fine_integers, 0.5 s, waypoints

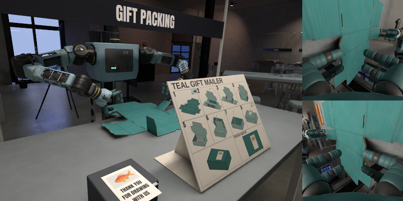R 375 -154 69, 0 81 -58, 0 -58 -81, 37, tips 19 -28 112, 19 25 110, -19 25 110, -19 -27 111. L 376 157 69, 0 -81 -59, 0 -59 81, 37, tips 19 27 112, 19 -26 110, -19 -26 110, -19 27 112. Base. Camera 1175 -595 349, -75 61 -26, 62 78 3
37465,-15373,6878,-21945,11,-7,3689,1857,-2778,11203,1857,2531,10957,-1857,2528,10981,-1857,-2713,11141,37600,15663,6905,21978,-65,-7,3696,1857,2737,11165,1857,-2580,11036,-1857,-2578,11013,-1857,2697,11166,0,0,0

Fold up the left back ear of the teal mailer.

37463,-18756,3772,-23194,20,-7,3928,1857,-2780,11209,1857,2806,11228,-1857,2766,11141,-1857,-2733,11216,42197,10915,9252,24269,0,11,3835,1857,2685,11137,1857,-2756,11137,-1857,-2796,11223,-1857,2780,11145,-11,10,0
